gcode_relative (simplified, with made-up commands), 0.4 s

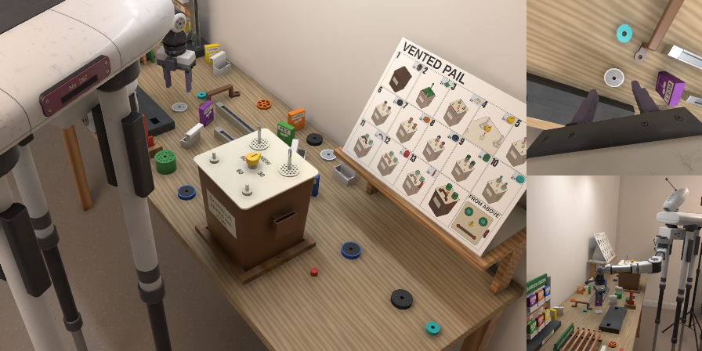R 785 239 87, 0 0 -100, 16 -99 0, 60. Base. Camera -512 -776 1117, 67 36 -65, 49 -87 1

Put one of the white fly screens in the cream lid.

G91 G1 X-2.8 Y0.7 Z-35.8 A0.1 B-0.2 C0.5 S59.6
